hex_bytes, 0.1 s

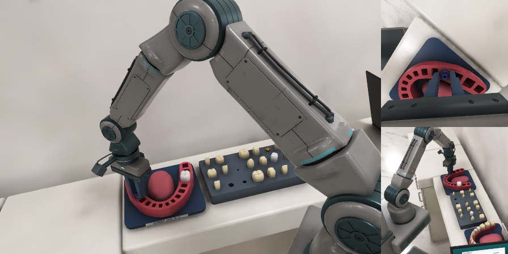R -219 561 598, 0 100 0, -83 0 55, 22. Base. Camera 627, -6 52 85, 99 11 0

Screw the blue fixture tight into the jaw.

80080080080280355DCCE800800800
